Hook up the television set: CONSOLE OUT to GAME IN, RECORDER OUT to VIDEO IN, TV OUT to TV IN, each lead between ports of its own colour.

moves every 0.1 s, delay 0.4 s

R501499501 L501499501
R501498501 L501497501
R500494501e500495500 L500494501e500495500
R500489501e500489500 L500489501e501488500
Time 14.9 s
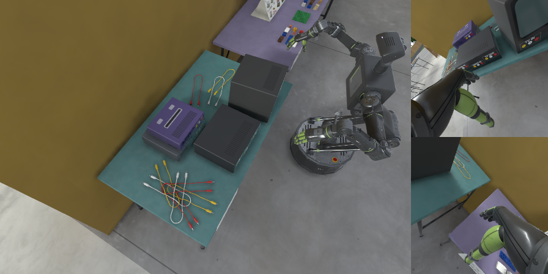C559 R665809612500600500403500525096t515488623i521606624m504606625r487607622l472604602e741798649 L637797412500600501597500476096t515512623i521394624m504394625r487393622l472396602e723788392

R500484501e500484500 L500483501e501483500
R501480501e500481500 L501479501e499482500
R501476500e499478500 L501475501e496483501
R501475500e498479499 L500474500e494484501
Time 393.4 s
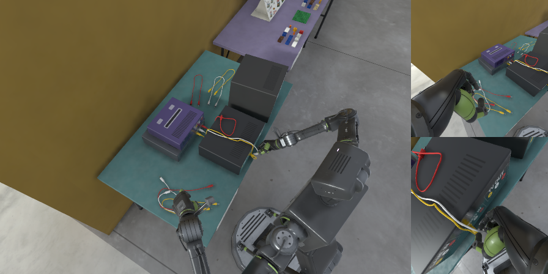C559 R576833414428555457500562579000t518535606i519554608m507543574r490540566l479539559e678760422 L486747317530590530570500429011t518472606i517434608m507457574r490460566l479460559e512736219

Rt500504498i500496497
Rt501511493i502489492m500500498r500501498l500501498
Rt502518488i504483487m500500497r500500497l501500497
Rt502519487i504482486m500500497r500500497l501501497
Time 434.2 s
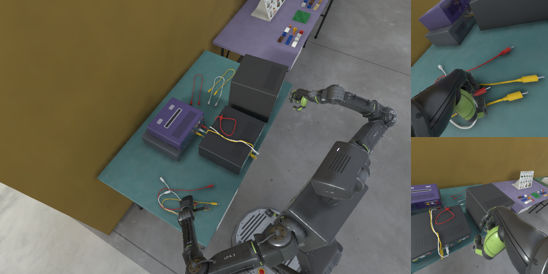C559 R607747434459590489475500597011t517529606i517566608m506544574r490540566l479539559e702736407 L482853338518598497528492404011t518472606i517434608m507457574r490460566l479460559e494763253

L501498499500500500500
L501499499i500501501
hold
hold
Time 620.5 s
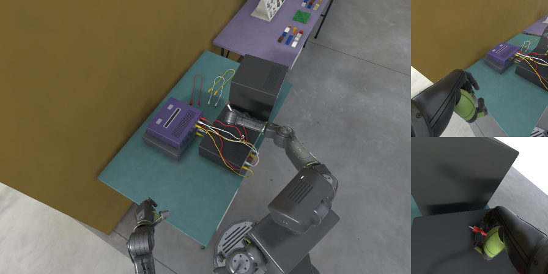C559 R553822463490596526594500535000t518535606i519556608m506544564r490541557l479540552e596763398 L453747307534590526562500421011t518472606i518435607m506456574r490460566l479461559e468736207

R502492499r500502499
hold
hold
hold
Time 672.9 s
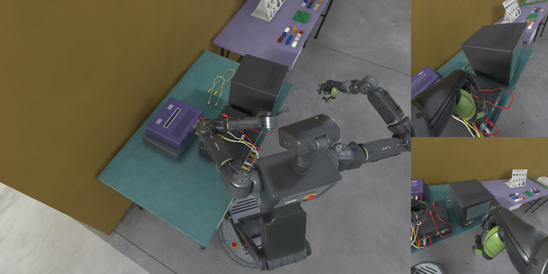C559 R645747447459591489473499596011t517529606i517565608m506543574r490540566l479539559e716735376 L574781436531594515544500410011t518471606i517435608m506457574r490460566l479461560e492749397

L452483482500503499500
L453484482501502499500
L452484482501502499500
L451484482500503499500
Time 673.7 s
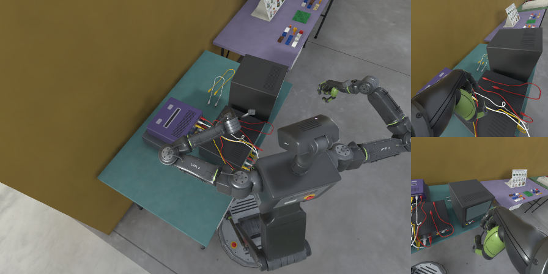C559 R645747447459591489473499596011t517529606i517565608m506543574r490540566l479539559e716735376 L535766423535593514537500407011t518471606i517435607m506457574r490460566l479461560e460744361

L456484484500503499500
L458484485500503499500
L459484485500503499500
L460484486500503499500
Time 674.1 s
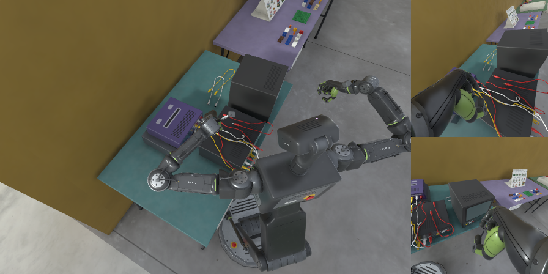C559 R645747447459591489473499596011t517529606i517565608m506543574r490540566l479539559e716735376 L511758415537592513533500406011t518471606i517435607m506457574r490460566l479461560e454739326

L465485487500503499500
L471487489500503499500
L483492494
hold
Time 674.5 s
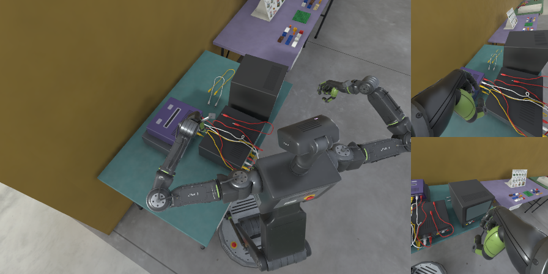C559 R645747447459591489473499596011t517529606i517565608m506543574r490540566l479539559e716735376 L495752409539591512529500404011t518471606i517435607m506457574r490460566l479461560e455737313

L500499500500500500500
hold
R500498499
R496492499500502500500
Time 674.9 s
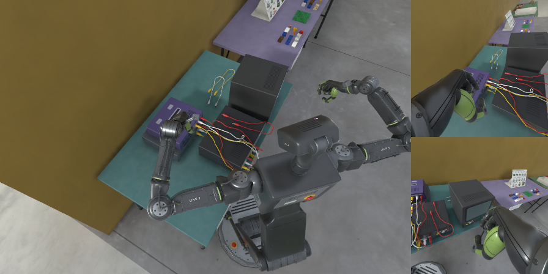C559 R645746447459591489473499596011t517529606i517565608m506543574r490540566l479539559e716735376 L482747405541591510526499403011t518471606i517435607m506457574r490460566l479461560e457735307

R490488500500504499500
R482497500501507498500
R475509500501508498500
R470516500500508498500
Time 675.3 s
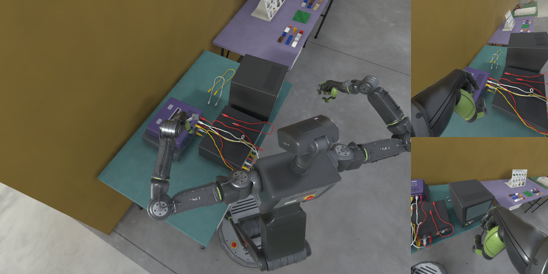C559 R645746447459591489473499596011t517529606i517565608m506543574r490540566l479539559e716735376 L482747405541590510526499403011t518471606i517435607m506457574r490460566l479461560e457735307

R468520500500508498500
R468522500501507499500
R466524499500507499500
R464525499500507498500
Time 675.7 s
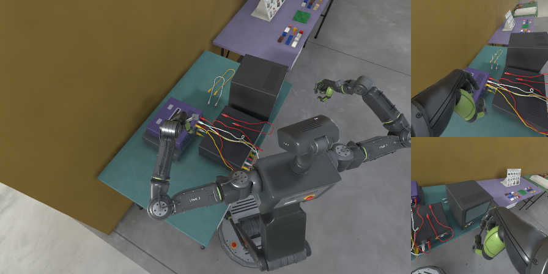C559 R636747447460592494484499599011t517529606i517565608m506543574r490540566l479539559e713737386 L482747405541591511526499403011t518471606i517435607m506457574r490460566l479461560e457735307

R462526499500507498500
R461527500500507498500e469512541
R459528500500507498500
R458528499501507499500
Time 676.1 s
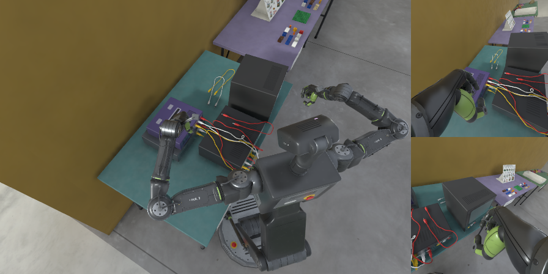C559 R621757448462593498495500600011t517529606i517565608m506543574r490540566l479539559e706741400 L482747405541591510526499403011t518471606i517435607m506457574r490460566l479461560e457735307

R458529499500507499500
R459528499500507498500
R460528499500507498500
R460528499500507499500e449517520
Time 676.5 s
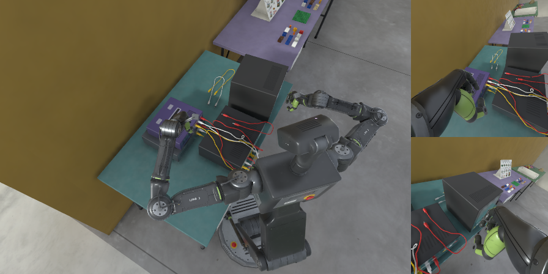C559 R606768449465594501504500600011t517529606i517565608m506543574r490540566l479539559e695745414 L482747405541591510526499403011t518471606i517435607m506457574r490460566l479461560e457735307

R460528500500508499500e449515516
R460528500501508498500e448516512
R459529499500507498500e447517507
R459529499500508498500e447517502
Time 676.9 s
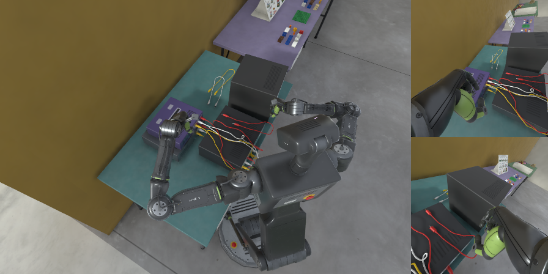C559 R585783449468594505516500599011t517529606i517565608m506543574r490540566l479539559e668756430 L482748405541591510526499403011t518471606i517435608m506457574r490460566l479461560e457735307

R461528499500509499500e450515498
R468530499500508499500e458514495
R476532499500506499500
R486529499500504499500
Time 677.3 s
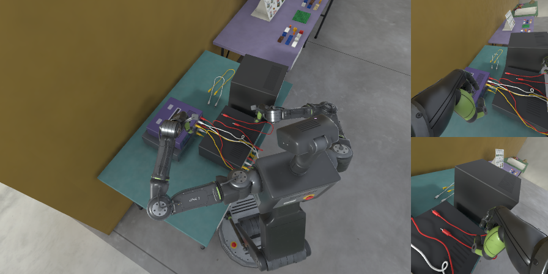C559 R569794450471595508526500597011t517529606i517565608m506543574r490540566l479539559e651761433 L482748405541591510526499403011t518471606i517435607m506457574r490460566l479461560e457735307

R494523500500503500500
R499513500
hold
R502499499
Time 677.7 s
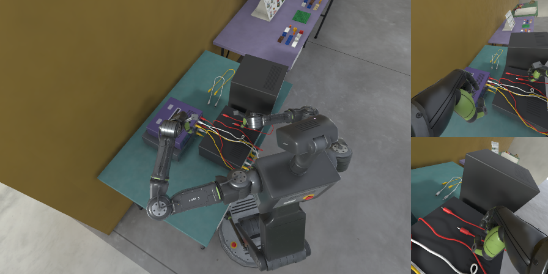C559 R554808450474596511538500593011t517529606i517565608m506543574r490540566l479539559e632768432 L482748405541590510526499403011t518471606i517435607m506457574r490460566l479461560e457735307

hold
hold
hold
hold
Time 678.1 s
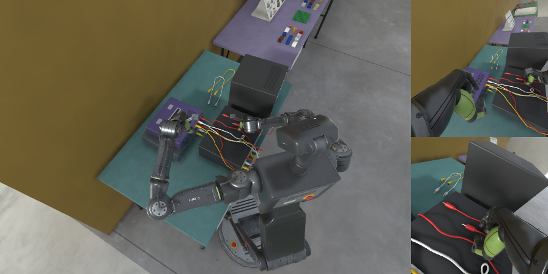C559 R552815451475596511540500592011t517529606i517565608m506543574r490540566l479539559e630772430 L482747405541591510526499403011t518471606i517435607m506457574r490460566l479461560e457735307

hold
R502499500
hold
R502498500
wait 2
R496501505497500501500
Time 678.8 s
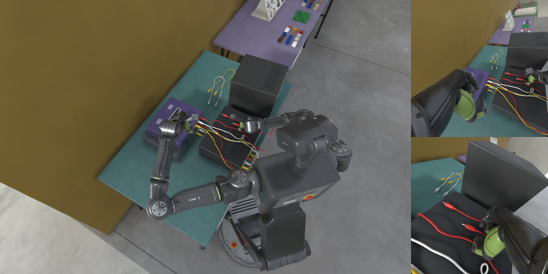C559 R552815451475596511540500592011t517529606i517565608m506543574r490540566l479539559e630772430 L482747405541590510526499403011t518471606i517435608m506457574r490460566l479461560e457735307

R490503511495500502500
R491507510496500502500
R495510506497500501500
R499510502
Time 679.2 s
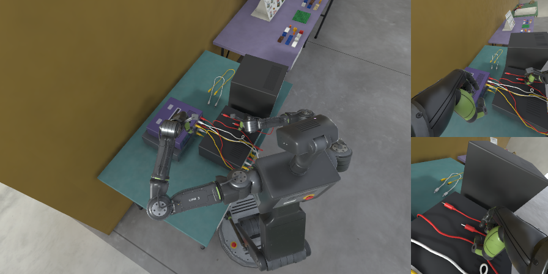C559 R552815451475596511540500592011t517529606i517565608m506543574r490540566l479539559e630772430 L482747405541590510526499403011t518471606i517435607m506457574r490460566l479461560e457735307

R500508500
R501506499e500500500
R501504499
R501502500
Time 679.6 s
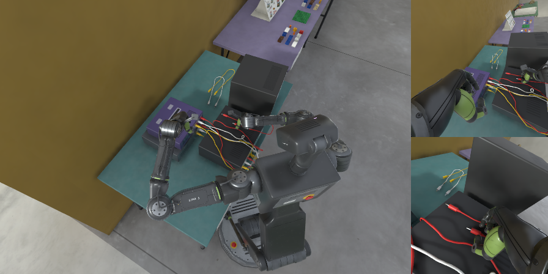C559 R548819455473596504540507591011t517529606i517565608m506543574r490540566l479539559e628773429 L482748405541590510526499403011t518471606i517435607m506457574r490460566l479461560e457735307

hold
hold
R501499499t501505500i501495500
hold
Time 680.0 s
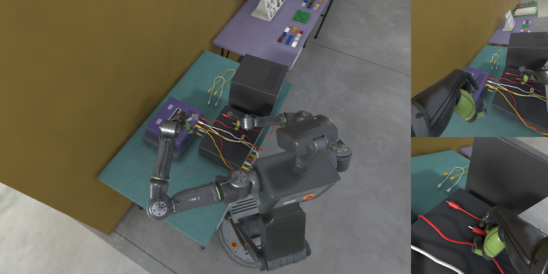C559 R548821455473596505540507591011t517529606i517565608m506543574r490540566l479539559e628773429 L482747405541590510526499403011t518471606i517435608m506457574r490460566l479461560e457735307

Rt500504500i500494500
R501500498t500502500i501494499
Ri501494500
Rt500502500i500499500
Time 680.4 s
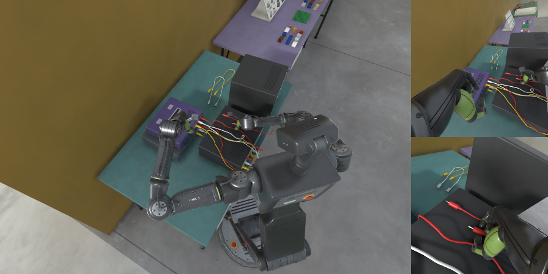C559 R548821455473596505540507591006t518532606i518563608m506543574r490540566l479539559e628773429 L482747405541590510526499403011t518471606i517435607m506457574r490460566l479461560e457735307

R501500500t501505497i501494497m500501499r500500499
Rt501513493i502487492m500500497r500500497l500501498
R501500499t502517489i504482488m500500497l501500497
Rt502517490m500500497r500500497l501500497
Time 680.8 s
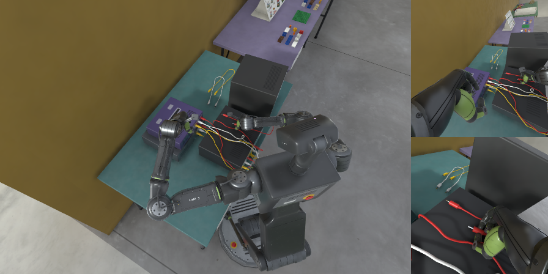C559 R548822455473596505540507591002t518533607i519558609m506543574r490540566l479539559e628773429 L482747405541590510526499403011t518471606i517435607m506457574r490460566l479461560e457735307

R501497500i500483489m500500497r500500497l501501497
R501494500m500500497r500500497l500500498
R501490499t502517490m500500497r500500497l500500498
R501489499m500500497r500500497l500500498
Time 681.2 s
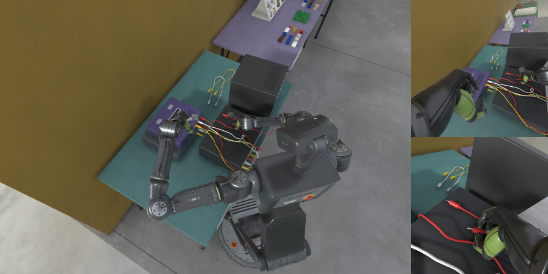C559 R548822455473596505540507591000t517535606i521556607m506543571r490540563l479539557e628773429 L482747405541590510526499403011t518471606i517435607m506457574r490460566l479461560e457735307

R501492499
Rm500500497r499501498l500501498
hold
hold
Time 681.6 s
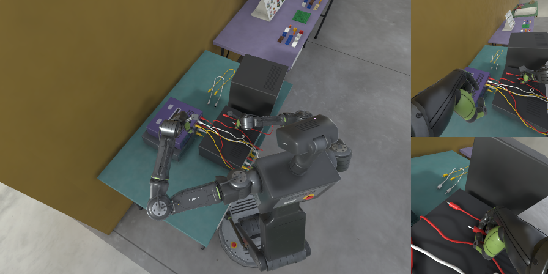C559 R548819455473596505540507591000t517535606i519556608m506543567r491540560l479539554e628773429 L482747405541590510526499403011t518471606i517435608m506457574r490460566l479461560e457735307

R508487498501500500500m500501498r500501499l500501499
R516475496
R527469492502500500500e521487508
R537469489503500499500m500501500r500502499l500501500
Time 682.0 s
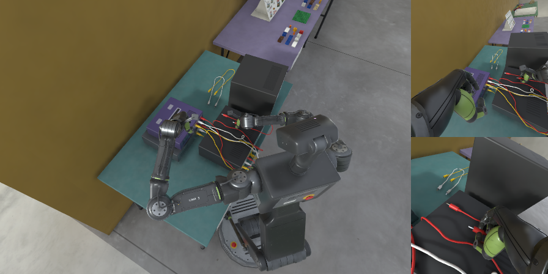C559 R548818455473596505540507591000t517535606i519556608m506543564r490541557l479540552e628772429 L482747405541590510526499403011t518471606i517435607m506457574r490460566l479461560e457735307

R543470488503501498500
R545472487503501498500e533483505
R546475487503500498500e536468507
R547476490503500498500e538458506
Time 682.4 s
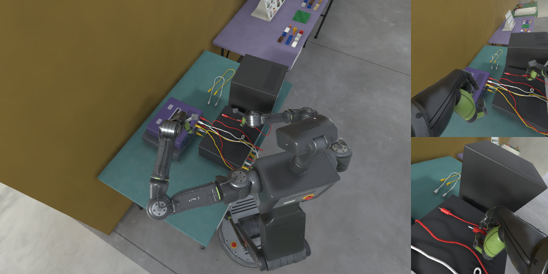C559 R559806452473596508540503592000t517535606i519556608m506545563r490542556l478541551e637768432 L482747405541590510526499403011t518471606i517435607m506457574r490460566l479461560e457735307

R549478494503501497500e540454502
R551481499504501497500e545461495
R550484506505501497500e547475488
R550486512505501497500e548486481
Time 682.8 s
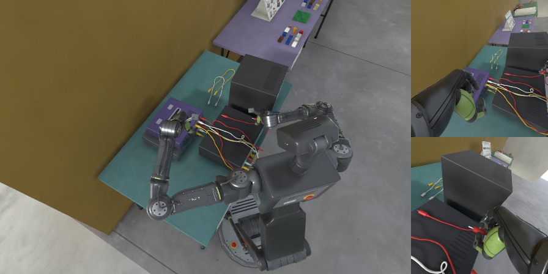C559 R578795447476596514541497591000t517535606i519556608m506545563r490543556l478542551e654755434 L482747405541590510526499403011t518471606i517435607m506457574r490460566l479461560e457735307

R548489519506501497500e547490478 Le499500499
R545493524507502496500e543494476
R543497529507502496500e537496475
R540500532507501496500e533499474 Le500501501
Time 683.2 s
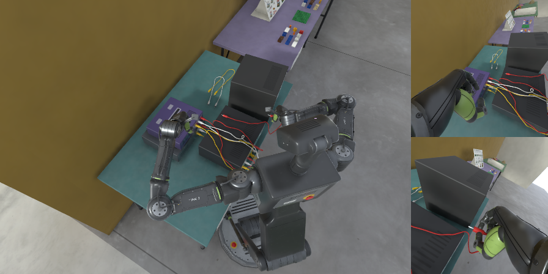C559 R600788449480596521542489590000t517535606i519556608m506545563r490543556l478542551e674743429 L482747405541590510526499403011t518471606i517435607m506457574r490460566l479461560e457735306

R538506533507501496500e527506476
R537511534508502496500
R532521532508501497500
R527529531507501497500
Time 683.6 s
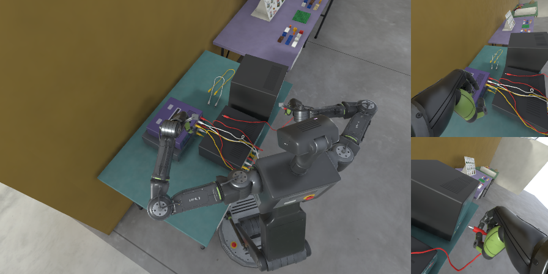C559 R617787460485594530543479588000t517535606i519556608m506545563r490543556l478542551e688741421 L482748405541590510526499403011t518471606i517435608m506457574r490460566l479461560e457735307

R520538526506501497500
R513544521505501498500
R507548517504501499500e488517509
R502551513504501499500e484519512
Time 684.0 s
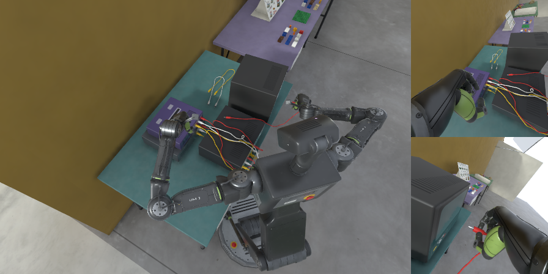C559 R633793475491591540542467584000t517535606i519556608m506545563r490543556l478542551e698744411 L482747405541590510526499403011t518471606i517435607m506457574r490460566l479461560e457735307

R498552511504500499500e479525513
R496551511503500499500e478526512 L501499499
R494548510502500499500e476526511
R491542509502501499500e475525510
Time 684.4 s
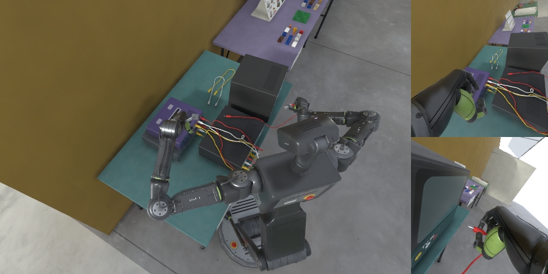C559 R638815485496588546542459581000t517535606i519556608m506545563r490543556l478542551e694753414 L482747405541591511526499403011t518471606i517435607m506457574r490460566l479461560e457735307

R490535507e476523508
R490526504501500500500e481517505
R494512502
R498503500
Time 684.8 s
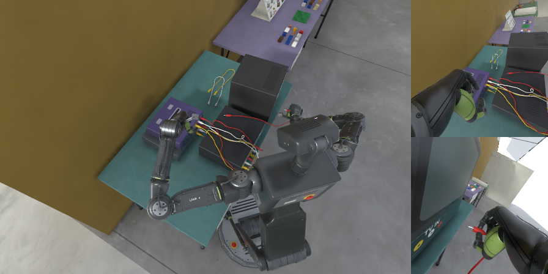C559 R636836491498587549542456579000t517535606i519556608m506545563r490543556l478542551e684764419 L482747405541591510526499403011t518471606i517435608m506457574r490460566l479461560e457735307

hold
hold
hold
hold
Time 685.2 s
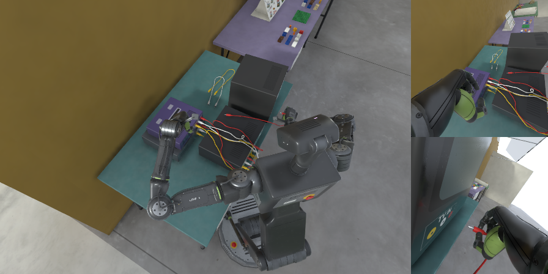C559 R633844492498586550542455579000t517535606i519556608m506545563r490543556l478542551e679769420 L482747405541590510526499403011t518471606i517435607m506457574r490460566l479461560e457735307

hold
hold
R500499499
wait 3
R496499503501500500500
R490498507
R486497509
R486496510500501500500
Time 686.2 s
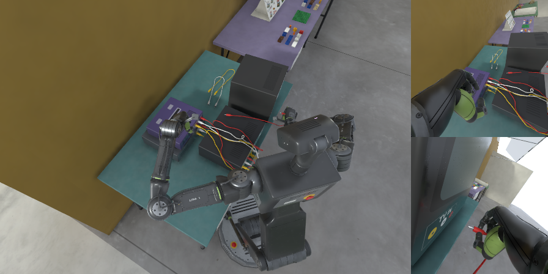C559 R633844492498586550542455579000t517535606i519556608m506545563r490543556l478542551e679769420 L482747405541590510526499403011t518471606i517435607m506457574r490460566l479461560e457735307

R487496508
R490496506
R496497503
hold
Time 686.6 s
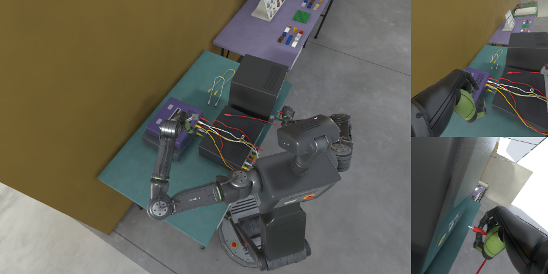C559 R628843496498586551542455579000t517535606i519556608m506545563r490543556l478542551e674770422 L482747405541590510526499403011t518471606i517435607m506457574r490460566l479461560e457735307

hold
R496499501
R492500503500500499500
R493500503
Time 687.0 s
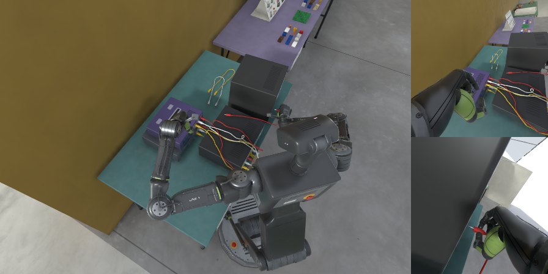C559 R625842498498586551542455578000t517535606i519556608m506545563r490543556l478542551e671771423 L482747405541590510526499403011t518471606i517435607m506457574r490460566l479461560e457735307

R496499502
R497498501e495498503
R497499501
R495499501501501501500
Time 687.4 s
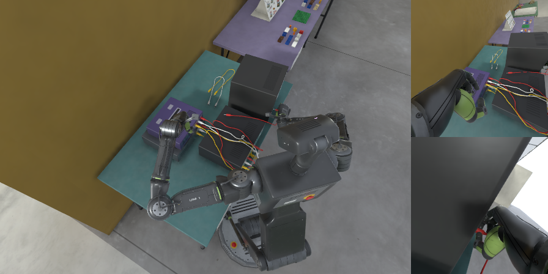C559 R622842499499586551542454579000t517535606i519556608m506545563r490543556l478542551e669771424 L482747405541590510526499403011t518471606i517435607m506457574r490460566l479461560e457735307

R495499501501502501500
R495499501
hold
hold
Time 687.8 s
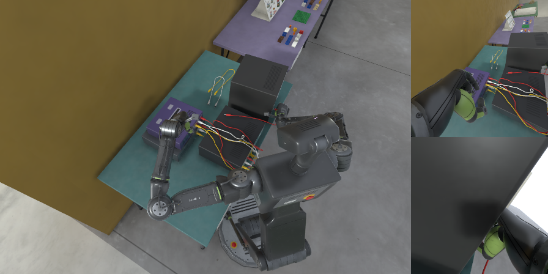C559 R621842500499586551542454578000t517535606i519556608m506545563r490543556l478542551e667771425 L482747405541590510526499403011t518471606i517435607m506457574r490460566l479461560e457735307

hold
R497499500501503502500
R495499501501505503500
R492499502501506503500
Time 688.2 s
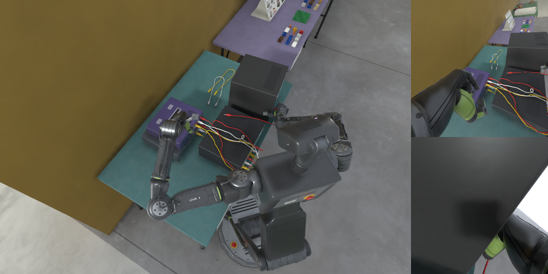C559 R620842500500586551544454577000t516536606i519556608m506545563r490543556l478542551e666772425 L482747405541590510526499403011t518471606i517435608m506457574r490460566l479461560e457735307

R491498502502507503500
R490499502502506504500
R489499502501505504500
R489498502501505503500
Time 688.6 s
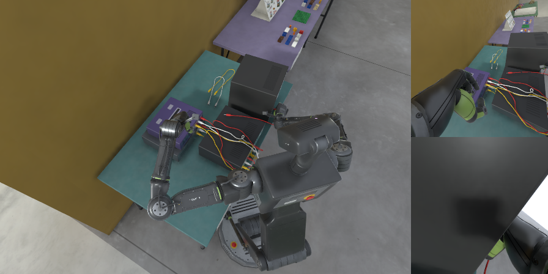C559 R620842501500585552549454574000t515536606i519556608m506545563r490543556l478542551e664773425 L482747405541591510526499403011t518471606i517435607m506457574r490460566l479461560e457735307

R488498502501504502500t507517490i503482488
R488498502
R492499502500500501500
hold
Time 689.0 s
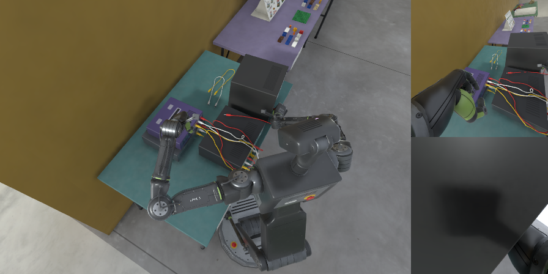C559 R619842501502584554558455568000t513536605i519556608m506545563r490543556l478542551e661775425 L483747405541591510526500403011t518471606i517435607m506457574r490460566l479461560e457735307

hold
hold
R497499500t507513493i503486492
R501499499t503504498i501495498
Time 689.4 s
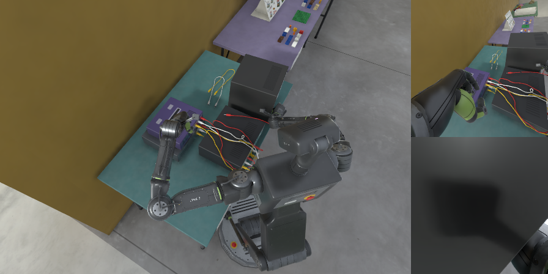C559 R618842501502584554561456566000t513536605i519556608m506545563r490543556l478542551e659776425 L483747405541591511526500403011t518471606i517435607m506457574r490460566l479461560e457735307

R501500499t500499500i501501500
R500500499t499497501i500503500
Rt499495502i499505500
R501499499t502492501i499508499m500499505r500498504l501498503
R503496496t504496500i499507499m500498507r500499504l500499503e503495502
